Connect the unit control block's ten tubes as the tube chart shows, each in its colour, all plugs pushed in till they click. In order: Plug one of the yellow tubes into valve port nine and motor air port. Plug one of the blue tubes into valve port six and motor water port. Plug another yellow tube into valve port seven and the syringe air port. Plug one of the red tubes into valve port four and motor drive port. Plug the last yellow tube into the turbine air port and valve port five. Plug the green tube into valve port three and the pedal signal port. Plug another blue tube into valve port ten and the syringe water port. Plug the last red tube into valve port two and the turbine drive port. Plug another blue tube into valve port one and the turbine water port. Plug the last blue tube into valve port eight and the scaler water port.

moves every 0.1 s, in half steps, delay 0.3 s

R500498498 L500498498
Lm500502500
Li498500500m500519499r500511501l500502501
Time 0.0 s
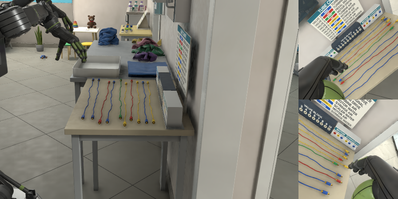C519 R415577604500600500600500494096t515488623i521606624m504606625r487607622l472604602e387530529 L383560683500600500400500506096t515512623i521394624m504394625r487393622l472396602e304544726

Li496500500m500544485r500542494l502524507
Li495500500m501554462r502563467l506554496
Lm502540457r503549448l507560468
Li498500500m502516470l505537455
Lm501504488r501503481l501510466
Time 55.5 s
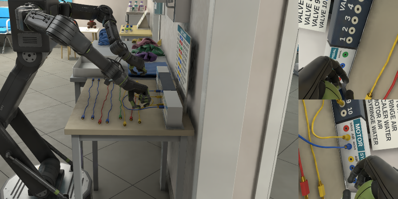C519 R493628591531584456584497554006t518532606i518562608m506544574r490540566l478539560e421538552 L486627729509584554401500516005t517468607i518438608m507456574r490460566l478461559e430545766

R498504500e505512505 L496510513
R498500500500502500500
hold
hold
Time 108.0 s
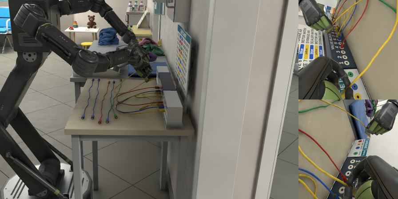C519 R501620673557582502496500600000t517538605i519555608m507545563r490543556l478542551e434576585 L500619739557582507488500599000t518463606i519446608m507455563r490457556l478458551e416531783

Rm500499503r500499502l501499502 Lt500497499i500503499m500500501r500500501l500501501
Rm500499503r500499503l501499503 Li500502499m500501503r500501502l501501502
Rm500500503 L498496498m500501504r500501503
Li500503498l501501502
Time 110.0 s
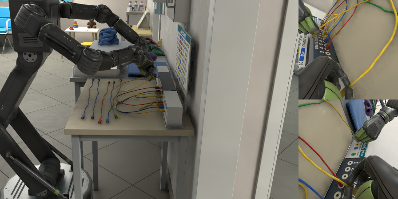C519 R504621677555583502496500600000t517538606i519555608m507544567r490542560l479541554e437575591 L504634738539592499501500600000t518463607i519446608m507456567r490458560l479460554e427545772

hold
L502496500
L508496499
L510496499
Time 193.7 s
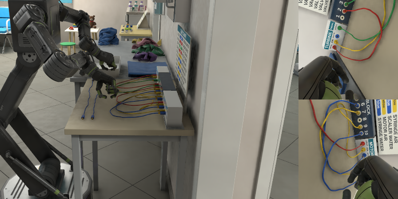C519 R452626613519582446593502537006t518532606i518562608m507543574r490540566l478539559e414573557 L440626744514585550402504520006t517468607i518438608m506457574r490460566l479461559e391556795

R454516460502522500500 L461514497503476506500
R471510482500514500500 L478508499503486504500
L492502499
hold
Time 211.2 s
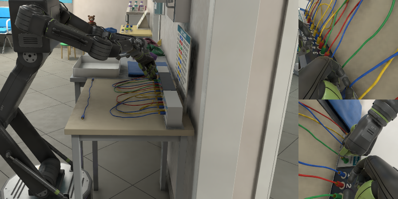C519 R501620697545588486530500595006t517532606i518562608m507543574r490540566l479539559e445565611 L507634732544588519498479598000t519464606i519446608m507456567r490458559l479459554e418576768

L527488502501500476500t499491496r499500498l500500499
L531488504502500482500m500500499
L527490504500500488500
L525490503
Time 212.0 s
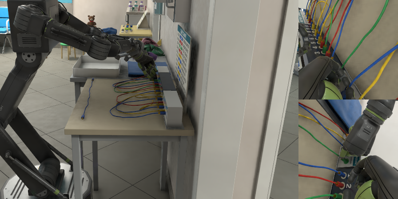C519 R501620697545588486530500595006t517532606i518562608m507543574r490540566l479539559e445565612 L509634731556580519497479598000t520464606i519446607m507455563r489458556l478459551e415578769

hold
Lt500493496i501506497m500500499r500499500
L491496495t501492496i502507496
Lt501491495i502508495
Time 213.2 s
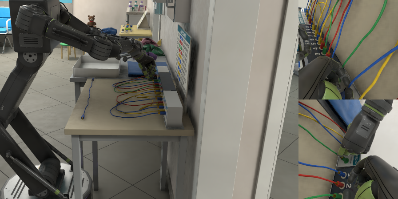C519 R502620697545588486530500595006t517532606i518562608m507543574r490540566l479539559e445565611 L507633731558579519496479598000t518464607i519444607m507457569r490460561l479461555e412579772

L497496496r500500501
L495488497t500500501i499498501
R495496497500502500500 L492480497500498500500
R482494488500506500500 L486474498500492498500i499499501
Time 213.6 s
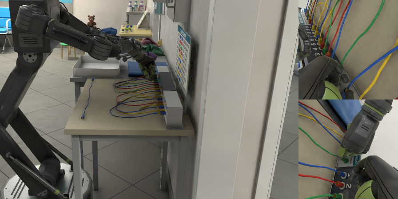C519 R501620697545588486530500595006t517532606i518562608m507543574r490540566l479539559e445565611 L507634732558579519496479598006t518468606i518437607m506457574r490460565l478461559e412579772

R468490476498512498500 L476472499498484498500i500501500
R455492454498520498500 L458472502498474498500i500503500
R445494439498526498500 L444470504495466497500
R444498429498528498500 L436474507495462497500
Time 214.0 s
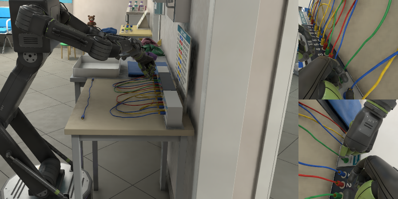C519 R500620696544589485532500595006t517532606i518562608m507543574r490540566l479539559e445566610 L506630731558579521493480598007t518468607i517435608m506457574r490460566l478461559e410578774

R448500426498528498500 L434480507495462497500
R451502424498530498500 L435486509495462497500
R451504424498530498500 L435490509494462499500e454504518
R452506426498528498500 L433494509494462499500
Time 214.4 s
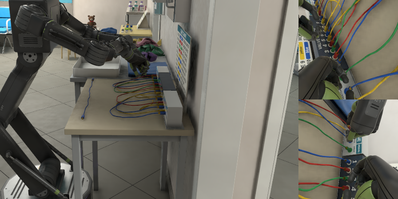C519 R489619684542588477548501588006t517532606i518562608m507543574r490540566l479539559e442569600 L495625733553579532470482594006t518468607i518437608m506457574r490460566l478461559e401577781

R452506426496528499500 L433496509495462497500
R449508424496530501500 L433498509495462497500
R449508424496530501500e478510461 L433496509495462497500
R451508424496528499500 L433500511495462497500
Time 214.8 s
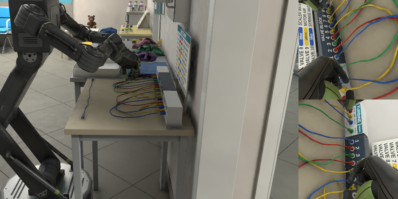C519 R479620667537587468565500576006t517532606i518562608m507543574r490540566l479539559e437573589 L480623736544579542445487582006t518468607i518438608m506457574r490460566l478461559e390579785

R451508424496528499500 L433502511498462498500
R450510426498528498500 L433504509498462498500
R450510426498530498500 L435504509495462497500
R450512426496530499500 L435506509495462497500
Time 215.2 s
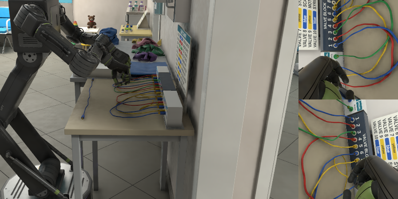C519 R466621649529586458582501558006t517532606i518562608m507543574r490540566l479539559e430577578 L463623739531580551421492561006t518468607i518438608m506457574r490460566l478461559e378582786

R450512426496528499500e469504464 L432508507496462499500
R448514428498528500500 L432510507496462499500
R446514431498528500500 L432512507496462499500e470518486
R442516433496528499500 L434514507498462498500
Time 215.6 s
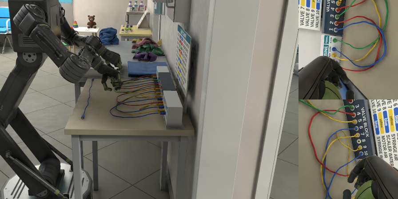C519 R456624635521585452591500541006t517532606i518562608m507543574r490540566l479539559e424580572 L450624741520581555408496539006t518468607i518438608m506457574r490460566l478461559e372585785

R441518439496528499500 L436514507498464498500
R450518456498522498500 L448514503498472498500
R462514475498516498500 L464512499498480498500
R478508489 L482508498498488500500
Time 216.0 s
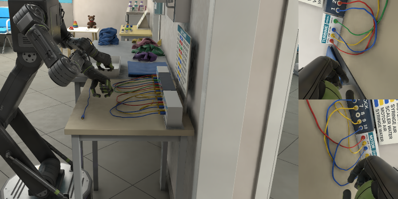C519 R444627619511584448598500521006t517532606i518562608m507543574r490540566l479539559e415581563 L435627743506583556401499512006t518468607i518438608m506457574r490460566l478461559e364589782

L494502501
hold
hold
hold
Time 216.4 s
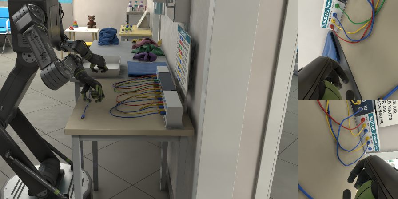C519 R435630613505584446600499508006t517532606i518562608m507543574r490540566l479539559e410583561 L426630744498584554400500495006t518468607i518438608m506457574r490460566l478461559e359592779

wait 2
R500500502 L500500500
hold
R500498500 L500500500
hold
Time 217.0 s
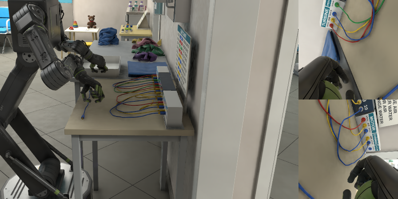C519 R435630613505584445600500508006t517532606i518562608m507543574r490540566l479539559e410583561 L426630744497584554400500495006t518468607i518438608m506457574r490460566l478461559e359592779

hold
B498496500
B492485500
B485472500
R494500489 B480464500
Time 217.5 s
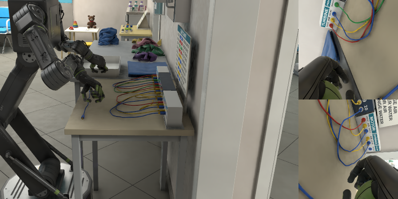C519 R436630613505584445600500508006t517532606i518562608m507543574r490540566l479539559e410583561 L426630744497584554400500495006t518468607i518438608m506457574r490460566l478461559e359592779

B480464500
B485472501
B493487501
hold
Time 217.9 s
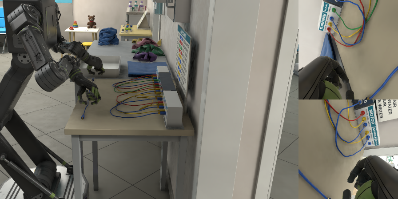C519 R431630603505583445600500508006t517532606i518562608m507543574r490540566l479539559e404583550 L421630734497584554400500495006t518468607i518438608m506457574r490460566l478461559e354593768

hold
hold
hold
hold
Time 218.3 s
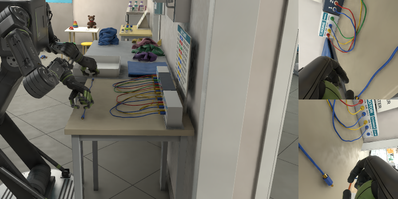C519 R426630594505584446600499509006t517532606i518562608m507543574r490540566l479539559e402584544 L417630725498584555400500495006t518468607i518438608m506457574r490460566l478461559e350592761

hold
hold
hold
L499500536
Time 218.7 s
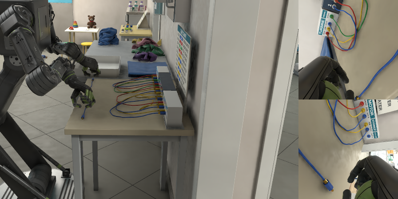C519 R427630595505584445600500509006t517532606i518562608m507543574r490540566l479539559e401583544 L417630726497584554400500495006t518468607i518438608m506457574r490460566l478461559e351592761

L497502569
L497500583
L496500575
L498498545
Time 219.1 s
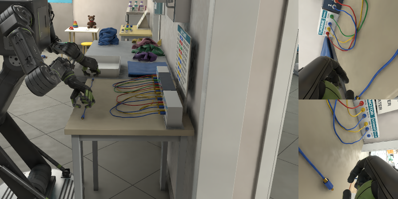C519 R427630595505584445600500509006t517532606i518562608m507543574r490540566l479539559e401583544 L417630729497584554400500495006t518468607i518438608m506457574r490460566l478461559e350589764

L500498514
hold
hold
hold
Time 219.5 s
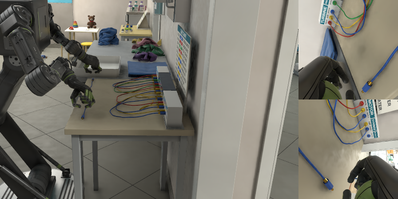C519 R427630595505584445600500509006t517532606i518562608m507543574r490540566l479539559e401583544 L417631744497584554400500495006t518468607i518438608m506457574r490460566l478461559e347572775

hold
R497534521500502500500 L495530480
R495564539500504500500 L493560465500502500500
R494556529 L495552475
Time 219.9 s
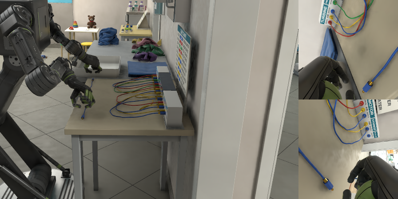C519 R427630595505584445600500509006t517532606i518562608m507543574r490540566l479539559e401583544 L417631744497584554400500495006t518468607i518438608m506457574r490460566l478461559e347572775

R497532510 L497530490
R500518500502500500500 L498518498
R500512498 L500512498
L500504498
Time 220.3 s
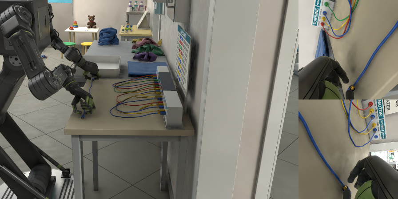C519 R426641601504583445600500507006t517532606i518562608m507543574r490540566l479539559e401590550 L416640740498584554400500496006t518468607i518438608m506457574r490460566l478461559e345581770

hold
hold
L500502500
R500504498t500505501i500496501 Lt500496500i501505500
hold
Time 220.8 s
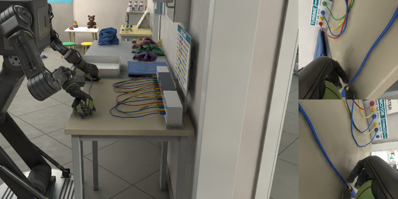C519 R427642601504584446600499506006t517532606i518562607m507543574r490540566l479539559e400590550 L416642739498584554400500496006t518468607i518438608m506457574r490460566l478461559e344582769

Li501505500
Rt501502500i501495501 Lt500498500i500505500
Lt500498500i500505500
Rt501501500i501495500 Lt500502500i500502500
Rt500496500i500495500 Lt500500499i500503499m500499500
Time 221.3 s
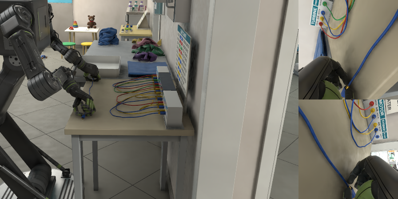C519 R427642601504584446600499506000t517536607i518559608m507543574r490540566l479539559e400590550 L417642739498584554400500496000t517465607i519442608m506457574r490460566l478461559e344582769

Rt500497500i499500500 Lt501497498i501505498m500500498r500500497l501500498
Rt500501498i500499499r500500499 Lt501494497i501506497m500500497
Rt501505498i501497498m500500497r500500497l500500498 Lm500500497r500500497l501499497
Rt501506498i501495498 L496502501m500500497r500500497
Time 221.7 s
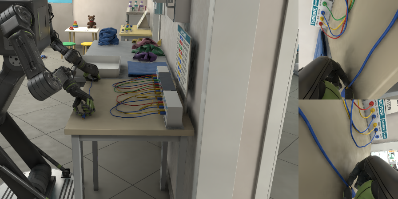C519 R427642601504584446600499506000t517535606i519555607m507543574r490540566l479539559e401590550 L417642739498584554400500496000t517465606i519445607m506457574r490460566l478461559e344582769

R495504495m500500497r500500497l501500497 L496502503m500500497l501500498
R495504493t501505498m500500497r500500497 L497502505m500500497r500500497l500500498
Rm500500497r500500497l501501497 Lm500500497l500500498
Rm500500497r500500497 Lm500500497r500499497l500500498
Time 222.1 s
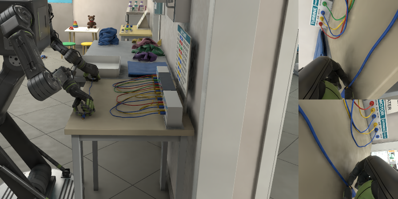C519 R427643601504584446600499506000t517537606i519555607m507543571r490540563l479539557e400590550 L417643740498584554400500496000t518464606i519445607m506457569r490460562l479460556e344582769

Rm500500497r500500497l500500498
Rm500500497l500500498 Lm500500497r500499498l500499498
R497502494m500500497r500501497l500500498 L498500502
R501500496496498503500 L504498501504506501500
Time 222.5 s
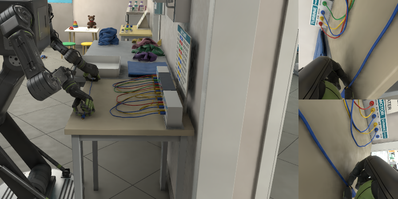C519 R427642600504584446600499507000t517537606i519555607m507544568r491540560l479540554e400590549 L417643740498584554400500496000t518464606i519445607m506457566r490459559l479460553e344582769

R506496497492494501500t501504498m500501498l500501499 L514496498506516501500t500495498i501505498m500499499r500499499l500499499
R512488498490490499500r499501499 L525492495508526501500e518482516
R518482498492488499500i500496499 L531488492508534501500t500496498i501504498m500499499
R522482499492486499500t500502499i500498499r499501500l500501500 L535486487508536499500t500497498m500499500r499499500
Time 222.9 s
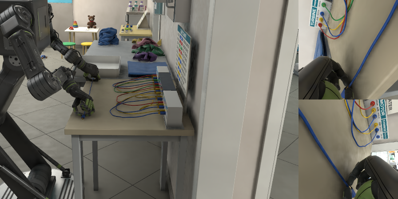C519 R427642600504583445600500508000t518536606i519555607m507544564r491541557l479540552e400590550 L417642740499583556400500499000t518464606i519445607m506457564r490459557l478459552e345582769

R524484497490484499500i500498499m500500502r500501502l500500501e520482497 L534486483508536499500t500496498
R525484495490484499500m500500503r500500502l500500502e520480495 L535484479508538499500t500495498i500505498
R525484495490484499500m500500503r500500502e515480494 L535484479508538497500t500496498i500504498
R525486493490484497500m500500503r500499502l501500502e513480492 L535486475508538497500t501495498i501505498r500500499
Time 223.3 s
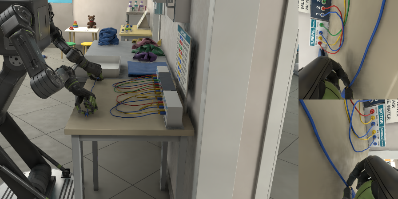C519 R432639600512578439598501519000t518536606i519555607m507544564r490542557l478541552e404587550 L426640737516579559404499527000t517464606i519445608m506455563r490457557l478458551e350577773

R529486492492484497500 L537486473508538497500
R531486492492482499500 L536486471505536495500
R533488489494480499500 L538486469503536495500
R535488487498480498500 L539486462502538498500
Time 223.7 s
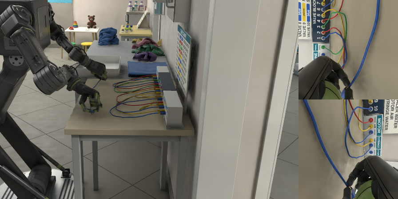C519 R438636599519574435596501530000t518536606i519555607m507544567r490541560l479541554e407584548 L434637733532575558414497551000t517464606i519446608m506455563r490457556l478458551e352575774

R537486487500478500500 L543484458498538500500i501504497
R539486487502476502500 L544484456496538503500
R544486484502476502500 L548484451496538503500
R550486483502472502500t500503499 L551484443496538501500i500505498
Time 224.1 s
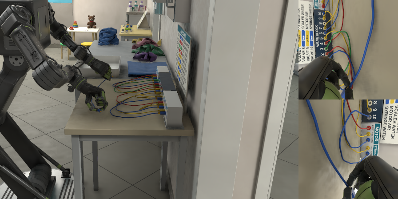C519 R446633597529571436590502543000t518536606i519555607m507544568r490541560l479541555e408578544 L444634725548573548431497573000t517464606i519446608m506455563r490457556l478458551e357574775

R554486481502470502500i500497499m500500499 L554484436498538500500
R558486478504468501500i501497499r500501499l500500499e485446464 L557482432498538500500
R562484479504464501500t500504498i501496498m500500498r500501498l500500498 L560480425496536503500
R565484477502462502500t500505498i501495498m500500497r500501497 L562482421498530502500
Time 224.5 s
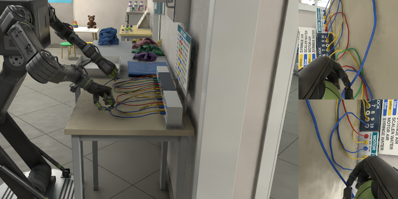C519 R457631594541572444579503561000t518536606i519555607m507544568r490541560l479541555e406569537 L455632713558575531455498589000t518464606i519446608m506455563r490457556l478458551e367573774

R565484477502462502500l500501498 L560482421498526500500
R566484479505464503500m500501498r500501498 L560484421498522500500
R566484481505464503500l500501499 L560482421498518500500
R566482483504462501500 L560482419498514502500
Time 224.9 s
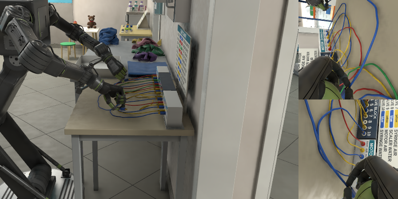C519 R471628590553573457560503580000t517536606i519554608m507544565r490542558l478541553e403558530 L469628696563576515478499598000t518464607i519446608m506455563r490457556l478458551e385574769

R565482485503462504500 L560482423498512502500
R557484490503466506500 L554484434501508504500
R553482491505472505500 L547486445499504506500
R553478491505474505500 L547486447499502506500
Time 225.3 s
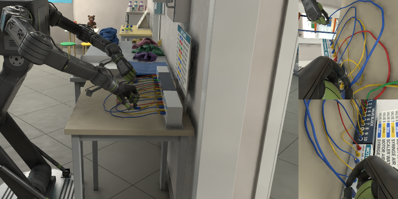C519 R486626586561575475536502593000t517536606i519554608m507545564r490543557l478542551e404550528 L483625677564577506491500600000t518464606i519446608m506455563r490457556l478458551e403574757

R561472492503470506500e573434577 L557482444499502506500
R560474494501468510500t501503498i501497498m500499501r500500501l501499501e560478569 L563480443499502508500i501505497
R544486498500474512500m500499502r500499502l501499502e543508553 L555482456499500508500
R527492502499482508500t501503499m500499503r500499503e527514537 L537486473499500506500
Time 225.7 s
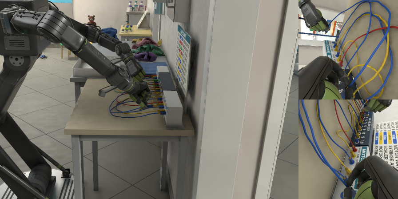C519 R499623585561578492514500599000t517536606i519554608m507545564r490543556l478542551e417533538 L495622664560580504494500600000t518464606i519446608m506455563r490457556l478458551e416572744

R510492503i500497499l500499502 L515492490500500502500i501504497
Lt500497498i500503498m500500501r500500501
R495496505500500500500m500500501 L497496505t500497499m500501502r500500502l501501502
Lm500501503r500501503l501501503
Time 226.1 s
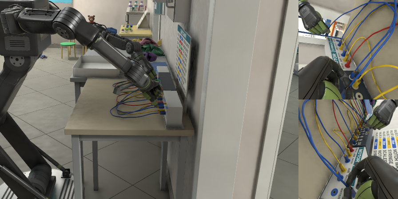C519 R508621584556583502496500600000t518536606i520554608m507544566r490542559l479541553e427531549 L506620655555583503495500600000t518464607i519446608m506455563r490457556l478458551e425568730

Ri500497498 Lm500501503
Lm500500503r500501502
R494506503500500502500 L498504500
R488518504499498504500e505520503 L496518501498502502500
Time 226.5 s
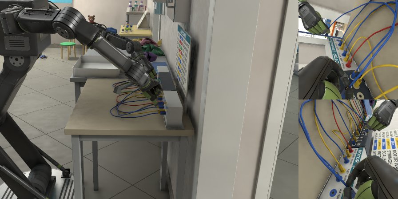C519 R508621584556583502496500600000t518536607i519554609m507544567r490542560l478540554e427531549 L506619656556583503495500600000t517464607i519446608m506456565r490458559l479459553e425568729

R487534506499496508500e507538505 L496534503499504506500
R491552505500496512500 L502548502499506510500
R497560505500496512500e514560528 L504550501499506510500
R503546504499496508500e511560525 L504542501499504506500
